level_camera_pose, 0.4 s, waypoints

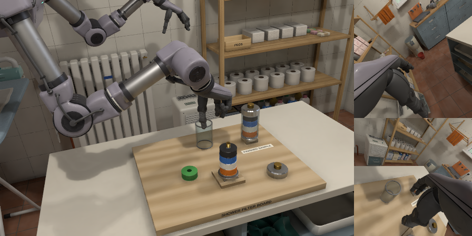R 73 433 802, 1 100 0, 65 0 76, 68, tips 15 5 124, 24 88 126, 5 88 125, -11 40 66, -27 38 59. L -27 297 1461, 0 100 0, -96 0 -28, 96, tips 15 12 123, 26 -105 124, 5 -106 125, -16 -106 122, -40 -102 103. Base. Camera 593, -4 47 88, 100 8 0
R518608450501600500565500576068t500500500i500500500m500500500r500500500l500500500 L493574615500600500404500472096t500500500i500500500m500500500r500500500l500500500 B500500500

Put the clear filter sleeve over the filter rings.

R513611468500600500548500588068i500501500l500500499
